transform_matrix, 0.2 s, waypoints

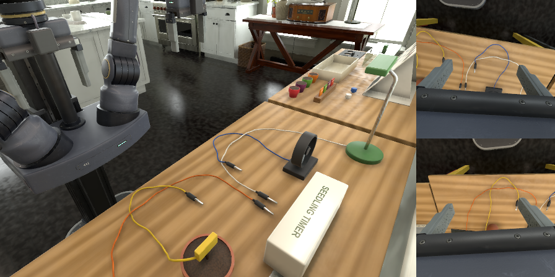R 357 -132 349, 0 0 -100, 0 100 0, 110. L 373 249 360, 0 0 -100, 0 100 0, 110. Base. Camera 859 -295 529, -51 64 -58, 80 60 -3
right matrix: -1.000 0.000 -0.005 0.357 0.000 1.000 0.001 -0.132 0.005 0.001 -1.000 0.349; gripper: 0.110
left matrix: -1.000 0.000 -0.005 0.373 0.000 1.000 0.001 0.249 0.005 0.001 -1.000 0.360; gripper: 0.110
base: 0.000 0.000 0.000

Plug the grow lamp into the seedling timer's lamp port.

right matrix: -1.000 0.000 -0.001 0.353 0.000 1.000 0.000 -0.132 0.001 0.000 -1.000 0.349
left matrix: -1.000 0.000 -0.001 0.369 0.000 1.000 0.000 0.249 0.001 0.000 -1.000 0.361
base: 0.027 -0.015 0.000
